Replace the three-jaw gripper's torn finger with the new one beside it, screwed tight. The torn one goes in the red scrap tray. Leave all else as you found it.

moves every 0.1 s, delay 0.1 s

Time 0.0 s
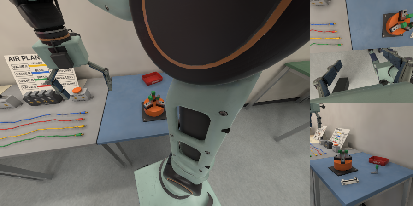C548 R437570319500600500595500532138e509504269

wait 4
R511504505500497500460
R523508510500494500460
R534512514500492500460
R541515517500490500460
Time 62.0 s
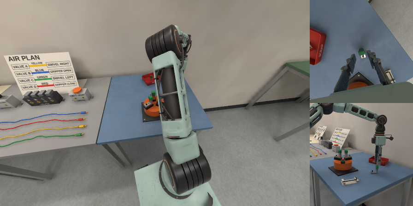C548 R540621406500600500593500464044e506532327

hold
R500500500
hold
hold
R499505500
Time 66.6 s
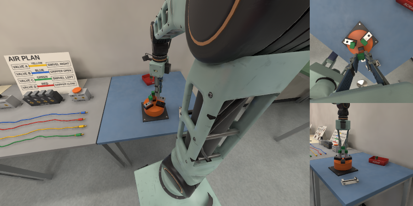C548 R504601354500600499538501592023e519503272

R500509500
hold
hold
hold
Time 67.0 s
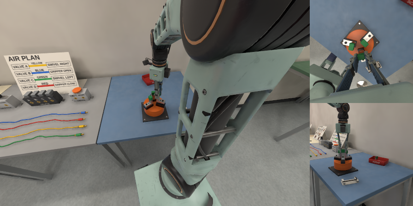C548 R504605354500600500538500592023e518503273

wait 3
R500501500
R500504500500499500500
R500505499
R500504499
R500503500500500501500
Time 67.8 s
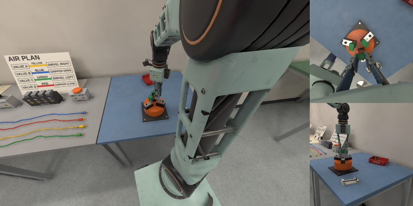C548 R504606354500600500538500593023e517504274

R500503500
R501503500
R500503500
R500502501
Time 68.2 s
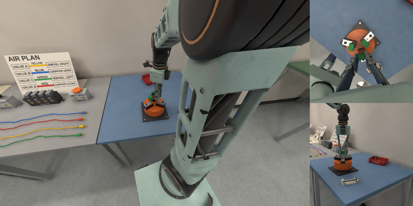C548 R504608354499600500538501593023e517504274

R500502500
R500501500
hold
R500501500
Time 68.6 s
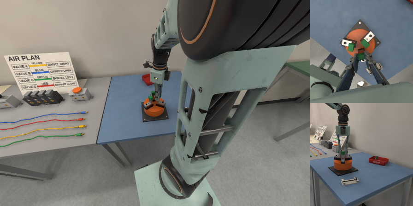C548 R504608354499600499538501593023e517504275

hold
hold
R500502500
hold
hold
R500500500
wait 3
R500500500500500500514
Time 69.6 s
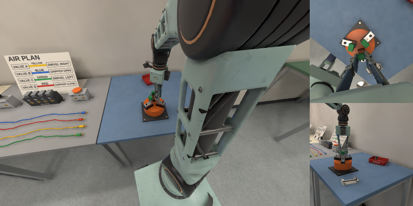C548 R504608354499600499538501593023e517504275

R500500500500500500512
hold
hold
R501500500500499500500
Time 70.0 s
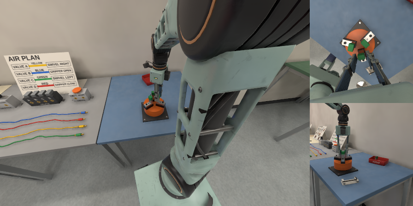C548 R504608354499600499538501593035e517504275

R504501499500497500500
R508500497500495500500
R512499495500493500500
R514498494500491500500
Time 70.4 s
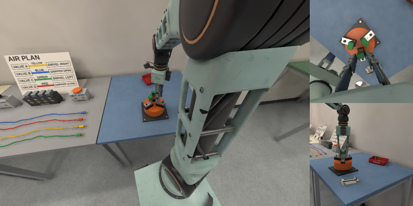C548 R506608353499600499534501594035e518504274

R513498495500491499500
R511498496500493499500
R508499497500495500500
R505500498500497500500
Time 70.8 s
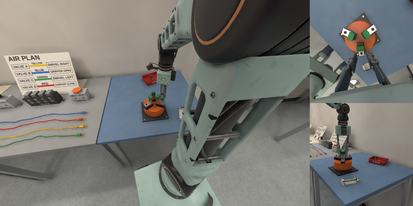C548 R512608351500600500521500598035e520503271

R502500499
hold
hold
R500500501500499500480
hold
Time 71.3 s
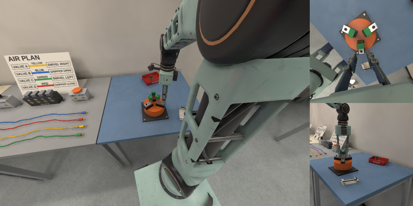C548 R513608351500600500519500598035e521503270

hold
hold
hold
hold
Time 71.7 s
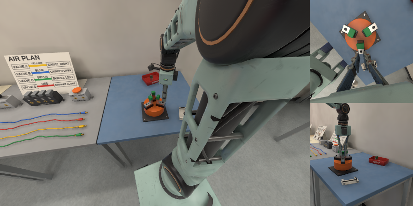C548 R513608351500600500518500598015e521503271

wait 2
R499502500500496500503
R499504500500491500503
R498506500500487500500
R498507500500484500496
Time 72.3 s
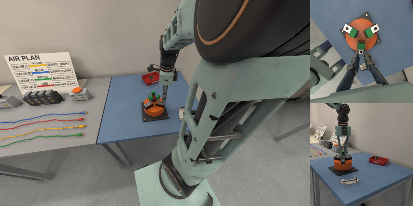C548 R513609351500600500509500600018e520503271

R498508501500482500500
R499509501500483500500
R499511500500486500500
R499511500500490500500
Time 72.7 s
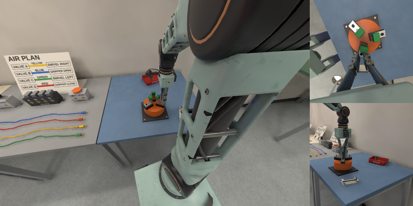C548 R512613351500600499481501598014e519503273

R499507501500495500500
R499503500500502500486
R500500500500523500500
R500499500500544500500
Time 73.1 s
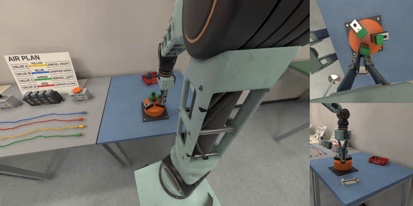C548 R512615351500600499491501600009e518504275

R500499500500553500500
R500499500500555500500
R500499500500554500500
R500499500500550500500
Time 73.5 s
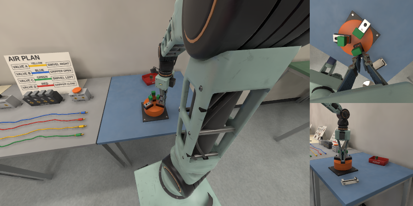C548 R512615351500600499559501581008e518504274

R500499500500532500500
R500499500500507500514
R500499500500479500505
R500499500500456500500
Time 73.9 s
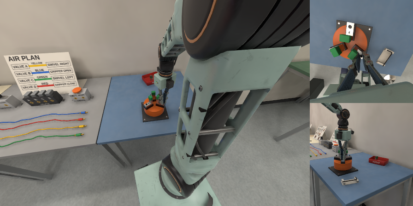C548 R512615351500600499577501564013e518504274

R500500500500446500500
R500500500500446500500
R500500499500445500500
R500500499500450500500
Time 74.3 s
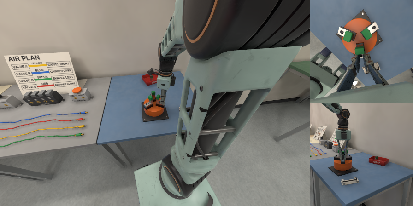C548 R511615351500600499515501599013e518504274

R500500500500468500500
R500500500500492500487
R500500500500522500500
R500500500500544500500
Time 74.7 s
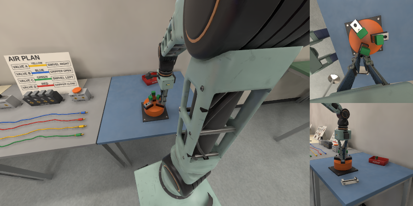C548 R512615351500600499483501598009e518504274

R500500500500554500500
R500500500500555500500
R500500500500554500500
R500500500500551500500
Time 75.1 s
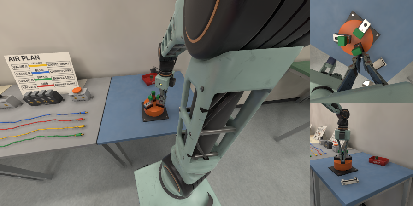C548 R511615351500600499558501581008e518504274

R500500500500532500500
R500500500500507500515
R500500500500479500505
R500500500500456500500
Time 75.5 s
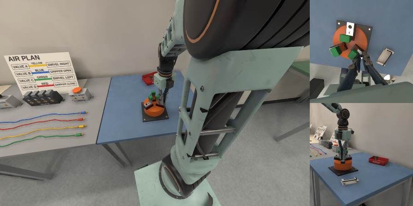C548 R511615351500600500581501558012e518504274

R500500500500446500500
R500500500500445500500
R500500500500445500500
R500500500500450500500
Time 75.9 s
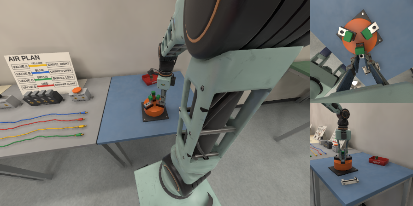C548 R512615351500600499505501600013e518504275

R500500500500468500500
R500500500500493500487
R500500500500521500500
R500500500500544500500
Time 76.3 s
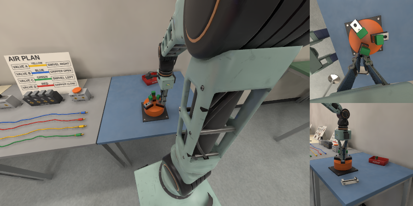C548 R512615351500600499482501598009e518504275

R500500500500554500500
R500500500500555500500
R500500500500555500500
R500500500500551500500
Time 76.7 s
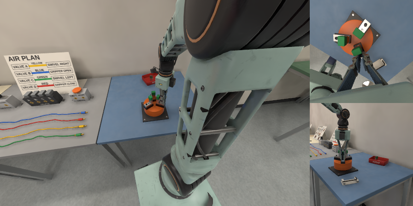C548 R512615351499600499559501581008e518504274

R500499500500531500500
R500499500500508500515
R500499500500479500505
R500499500500456500500
